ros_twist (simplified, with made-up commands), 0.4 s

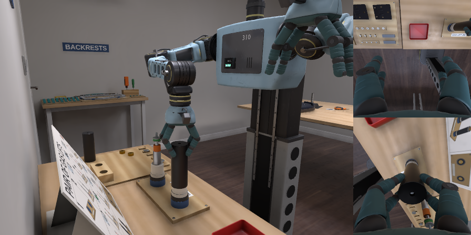R 419 78 178, 0 -1 -100, 94 -33 1, 26, tips 19 -21 130, 19 22 131, -19 24 131, -19 -24 131. L 321 372 412, 0 0 -100, 0 -100 0, 112, tips 19 66 131, 19 -66 131, -19 -66 131, -19 66 131. Base. Camera 758 632 416, -50 -84 -21, -86 51 0

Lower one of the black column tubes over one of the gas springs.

right_twist: {linear: {x: 0.000, y: 0.001, z: -0.017}, angular: {x: 0.00, y: 0.00, z: 0.00}}
right_gripper: {position: 0.011}
right_thumb: {thumb_x: 0.000, thumb_y: 0.000, thumb_z: 0.000}
right_index: {index_x: 0.000, index_y: 0.000, index_z: 0.000}
right_middle: {middle_x: 0.000, middle_y: 0.000, middle_z: 0.000}
right_ring: {ring_x: 0.000, ring_y: 0.000, ring_z: 0.000}
left_twist: {linear: {x: 0.000, y: 0.000, z: 0.000}, angular: {x: 0.00, y: 0.00, z: 0.00}}
left_gripper: {position: 0.112}
left_thumb: {thumb_x: 0.000, thumb_y: 0.000, thumb_z: 0.000}
left_index: {index_x: 0.000, index_y: 0.000, index_z: 0.000}
left_middle: {middle_x: 0.000, middle_y: 0.000, middle_z: 0.000}
left_ring: {ring_x: 0.000, ring_y: 0.000, ring_z: 0.000}
cmd_vel: {linear: {x: 0.000, y: 0.000}, angular: {z: 0.000}}
